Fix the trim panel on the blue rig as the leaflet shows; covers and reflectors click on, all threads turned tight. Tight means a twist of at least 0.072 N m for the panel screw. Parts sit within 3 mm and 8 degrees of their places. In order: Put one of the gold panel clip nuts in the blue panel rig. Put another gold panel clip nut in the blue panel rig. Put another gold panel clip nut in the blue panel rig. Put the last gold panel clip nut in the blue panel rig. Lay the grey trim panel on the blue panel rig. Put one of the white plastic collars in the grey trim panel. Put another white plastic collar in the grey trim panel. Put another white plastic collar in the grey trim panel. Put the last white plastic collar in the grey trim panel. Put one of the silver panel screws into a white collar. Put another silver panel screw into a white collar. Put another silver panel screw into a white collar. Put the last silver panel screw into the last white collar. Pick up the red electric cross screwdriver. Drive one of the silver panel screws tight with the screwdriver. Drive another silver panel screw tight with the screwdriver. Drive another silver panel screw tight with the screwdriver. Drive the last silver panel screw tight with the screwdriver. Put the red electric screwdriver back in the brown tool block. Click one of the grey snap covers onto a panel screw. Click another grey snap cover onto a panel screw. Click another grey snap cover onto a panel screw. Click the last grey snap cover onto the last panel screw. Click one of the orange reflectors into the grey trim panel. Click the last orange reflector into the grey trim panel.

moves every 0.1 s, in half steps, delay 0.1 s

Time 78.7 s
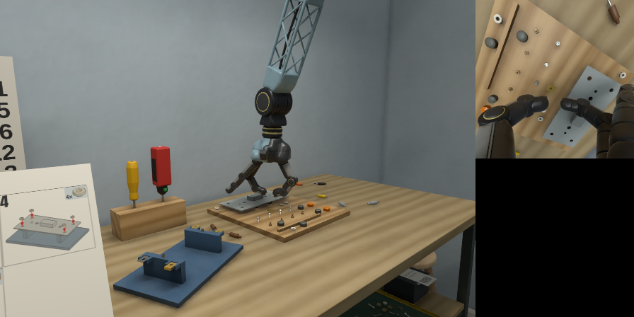C511 R522575502496600501405496530019t500477658i530620662m500520660r470625657e560404457

R499508502499422497500
R497508501501424498500
R498508499501424498500
R498510499501422498500
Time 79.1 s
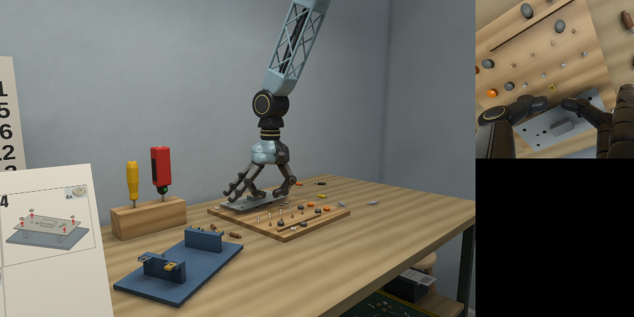C511 R522576502498600499403498474019t500477658i530620662m500520660r470625657e566408461

R500510500501422498500
R498516499503438499500
R501524498503458499500
R501522498501478498500
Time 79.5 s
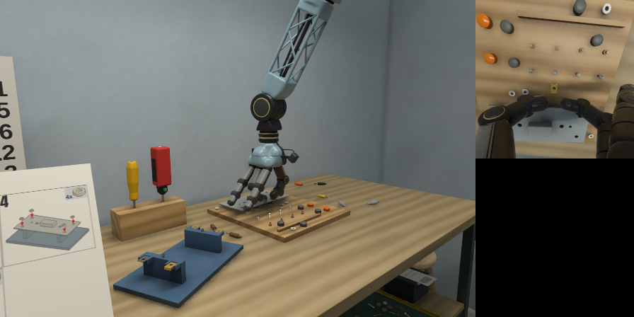C511 R522579502500600499430499428019t500477658i530620662m500520660r470625657e571412463

hold
hold
hold
hold
